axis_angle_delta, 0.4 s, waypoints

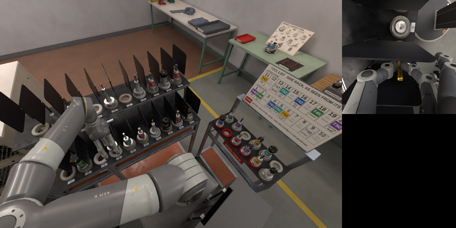R 507 150 1141, 0 0 -100, -98 19 0, 3, tips 0 -13 175, 30 95 176, 0 13 178, -30 94 176. Base. Head -40 52. Camera -1 109 1842, 47 -40 -79, -64 -77 0

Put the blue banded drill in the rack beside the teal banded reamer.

position: -0.1 0.0 -2.8; rotation: 0.16 -0.98 -0.15 0.3; gripper: 0.0; thumb: 0.0 2.4 -1.3; index: 0.0 0.0 0.0; middle: 0.0 -3.8 -2.3; ring: 0.0 0.1 0.0
base: 0.0 0.0 0.0
